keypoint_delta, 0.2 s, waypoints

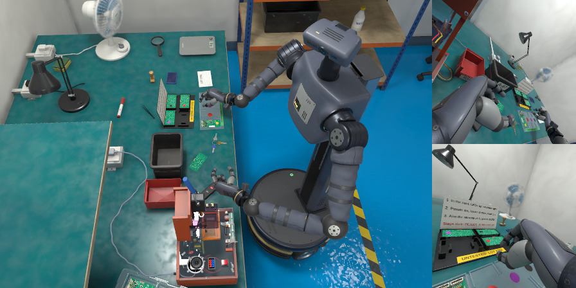R -75 1476 1348, -68 74 5, -56 -55 61, 3, tips 15 34 124, 16 60 126, 6 44 75, -10 40 66, -21 39 60. L 21 1361 861, -5 13 99, 99 -11 7, 27, tips 15 -17 124, 15 -76 125, 6 -43 74, -10 -41 66, -21 -39 59. Base. Camera 1542, 0 81 59, 100 0 0

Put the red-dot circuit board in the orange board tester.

R490505531495496502485484494t500500500i500501499m500500500r501500500l500500500 L500500500495500499504499500t500500500m500500500r500500499l500500500 B500500500
